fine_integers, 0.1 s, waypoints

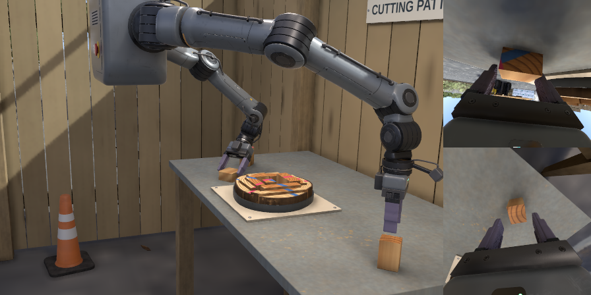R 506 -588 115, 0 0 -100, -74 -67 0, 62. L 428 231 35, -58 -39 -71, 56 -83 0, 80. Base. Camera -254 -1421 520, 36 91 -21, 93 -36 1
50582,-58797,11474,28714,-12676,13,6177,42806,23116,3496,25997,7867,-10672,8037,0,0,0

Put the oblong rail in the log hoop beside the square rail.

50583,-58799,11478,28672,-12733,8,6177,42845,23122,3528,25992,7865,-10673,5737,-43,5,0
